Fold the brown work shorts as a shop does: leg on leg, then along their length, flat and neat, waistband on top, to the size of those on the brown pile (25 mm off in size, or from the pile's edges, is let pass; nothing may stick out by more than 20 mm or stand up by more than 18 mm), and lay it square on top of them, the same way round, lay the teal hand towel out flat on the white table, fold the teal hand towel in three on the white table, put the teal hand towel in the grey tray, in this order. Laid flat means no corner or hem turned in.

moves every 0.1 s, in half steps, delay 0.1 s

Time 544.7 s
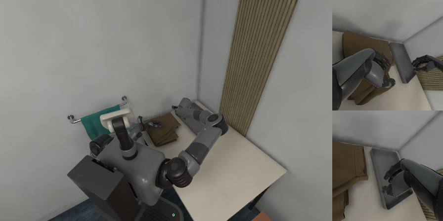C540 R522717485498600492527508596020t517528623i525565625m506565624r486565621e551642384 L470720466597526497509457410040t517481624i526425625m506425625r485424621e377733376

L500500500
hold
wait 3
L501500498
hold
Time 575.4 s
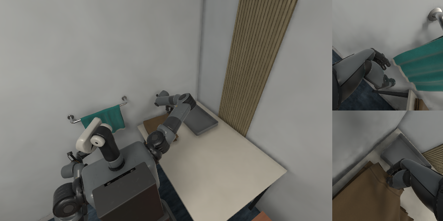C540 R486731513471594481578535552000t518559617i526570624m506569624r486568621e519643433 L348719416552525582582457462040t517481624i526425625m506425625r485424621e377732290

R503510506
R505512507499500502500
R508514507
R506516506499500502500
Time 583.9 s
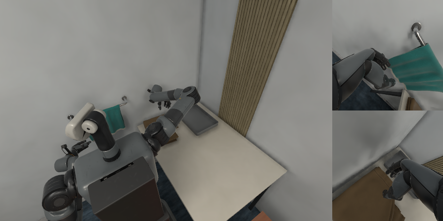C540 R472710508477597489567524570052t510521622i527589625m506589625r484589621e524632430 L348702416552525582582457462040t517481624i526425625m506425625r485424621e377715290

R445532472499488518500e506534501
R446528470500490521500e511538497
R447526467499492522500e513534493
R452524467499494522500e514536492
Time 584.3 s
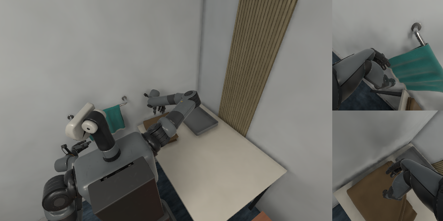C540 R459716502465593486557533575052t510521622i527589625m506589625r484589621e526639429 L348702416552525582582457462040t517481624i526425625m506425625r485424621e377715290

R454518468499494522500e515538490
R463512468500494521500e519538485
R468508471500496521500e519536481 Le499500502
R474504472502498522500e522534476
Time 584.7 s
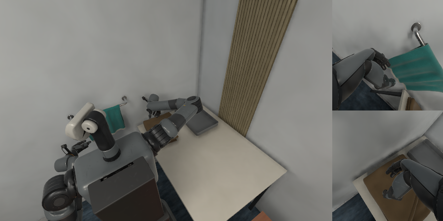C540 R450720495452586484547541578052t510521622i527589625m506589625r484589621e530647426 L348702416552525582582457462040t517481624i526425625m506425625r485424621e377715290

R481498476503500520500e523532474
R489494478503500520500e525526470
R497490485504502518500e527524467
R503488486505504516500e524522468
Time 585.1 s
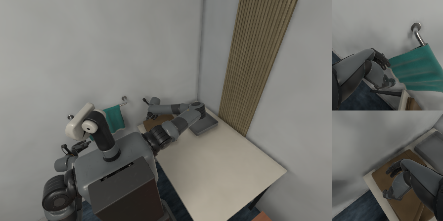C540 R446719490439578485541546579052t510521622i527589625m506589625r484589621e536653420 L348702416552525582582457462040t517481624i526425625m506425625r485424621e377716290

R507484490506504515500e522520469
R513482493507504513500e524518465
R517480493508506511500e525512463
R519480494506506510500e520510468
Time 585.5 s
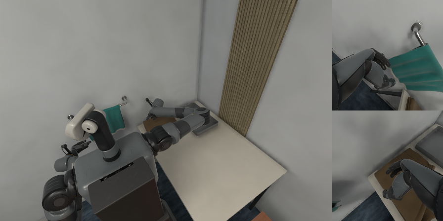C540 R448715489431572491538546580052t510521622i527589625m506589625r484589621e541657412 L348702416552525582582457462040t517481624i526425625m506425625r485424621e377715290

R520482497505504507500e518504471
R521482500505504507500e518502471
R519482499506504506500e514506474
R517486498504504505500e512502477
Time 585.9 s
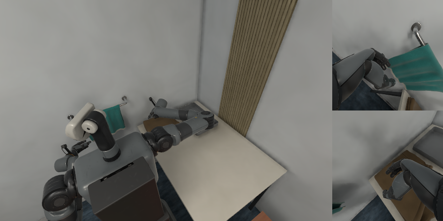C540 R452711488427568497539545580052t510521622i527589625m506589625r484589621e544658406 L348702416552525582582457462040t517481624i526425625m506425625r485424621e377715290

R514488499505504503500
R512490500
R509492500502502501500
hold
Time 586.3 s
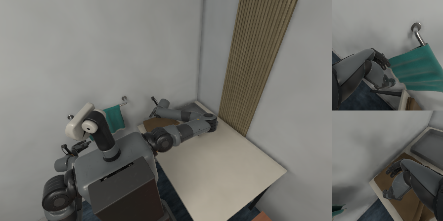C540 R455708488426567501540543581052t510521622i527589625m506589625r484589621e546658403 L348702416552525582582457462040t517481624i526425625m506425625r485424621e377715290

hold
R498500499501500503500t502499501m500499500r500499500 L498500499t500498500m500501500r500501500
R485500494503498506500t507501501i499494500m500494500r501494500 L489506499502500501500r500504500
R471502486506496510500i499488500m500488500r501488500 L480512498504500502500t500491498i500504499m500503499
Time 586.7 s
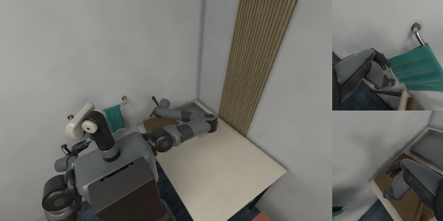C540 R455708488425566501539543581052t511520623i527588625m506588625r484589621e546659402 L348702416552525582582457462039t517481624i526425625m506426625r485425621e377715289

R457506483509494516500t504502500i499488500m500488500r501488500 L471518498505500503500t499497500i500502500m500503500r500502500
R450508482512494520500i499488500m500488500r501488500 L466520500505500503500t500496499i500502500m500501500r500501500
R444510481513494523500t501507499i500497500m500499500r500496500 L462524502505500503500t501489498i500505499m500503499
R439514483512492525500t500498500i500498500m500498500r500499500e483566486 L459526505506500506500t500501500i500500501m500501500
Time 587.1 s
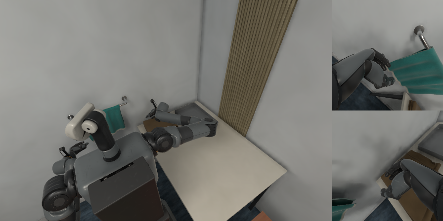C540 R445709485417556503530541586035t517522623i526574625m506574625r485574621e544670400 L342706416551523583582460460031t517475623i526428624m506428625r485428621e374714288

R435518485512492527500t500501500i500496500m500498500r500498500e474574486 L456530506508498507500t500505501i500500501
R435520485514492528500t501512497i499489498m500493498e467580482 L454532509507498504500
R436522488513492526500t500500501i500498500m500499500 L455532512507500504500
R437524491513494523500m500499500 L454532514507500504500
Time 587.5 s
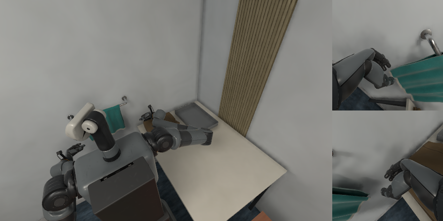C540 R431712481408538502517537591023t517529622i525567624m506570624r485572621e538686397 L332713418550520584584465458032t517477624i526428625m506429625r485428621e369713288

R438526496509494521500m500501501 L454534514507498504500
R441528500508494518500t500497500i500502500 L456532517506498506500
R446530503508496514500 L461530517504500505500
R452530504507498513500 L464526517505500503500
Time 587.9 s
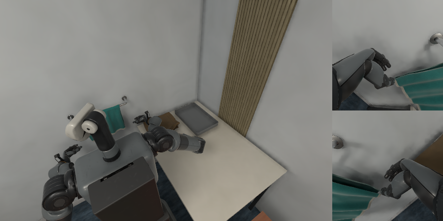C540 R418717481403524499508532594031t517523624i526571625m506571625r485571621e526699395 L322720422550518585585470457032t517478624i526429625m506429625r485428621e363712291

R461528504505498512500 L467524514505498503500
R469524503504498509500 L474520513504498502500
R483512502503498504500 L486510508
R496504500
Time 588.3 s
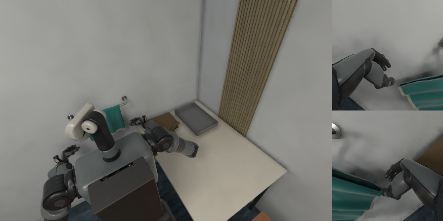C540 R410723482401517498504529596032t517523623i526571625m506571625r485571621e519705395 L316724425549516586586473456032t517478624i526429625m506429625r485428621e358711293

hold
hold
hold
hold
